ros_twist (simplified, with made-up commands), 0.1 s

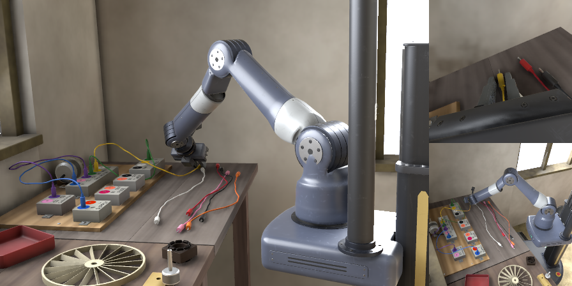R 611 -342 16, 11 -78 -62, -99 -15 1, 21. Base. Camera -314 1203 458, 48 -86 -20, -88 -48 -4

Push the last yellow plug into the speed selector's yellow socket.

twist: {linear: {x: 0.000, y: 0.000, z: 0.000}, angular: {x: 0.00, y: -0.07, z: -0.01}}
gripper: {position: 0.000}
cmd_vel: {linear: {x: 0.000, y: 0.000}, angular: {z: 0.00}}
